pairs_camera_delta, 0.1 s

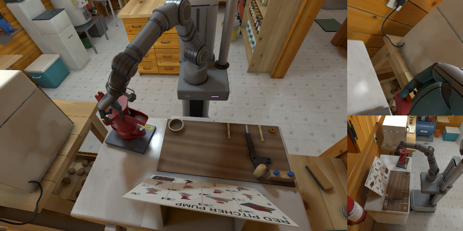R -228 7 627, 9 63 77, -94 30 -14, 21, tips 13 14 104, 14 59 105, 5 36 62. Base. Camera 722, -9 -63 -78

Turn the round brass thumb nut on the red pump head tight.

position x=-20 y=+3 z=+2 rotation rx=-0.2 ry=-0.1 rz=-0.3 grip=+2 thumb thumb_x=+0 thumb_y=+0 thumb_z=+0 index index_x=+0 index_y=+5 index_z=+0 middle middle_x=+0 middle_y=+0 middle_z=+0 | base forward=+0 left=+0 turn_left=+0.0
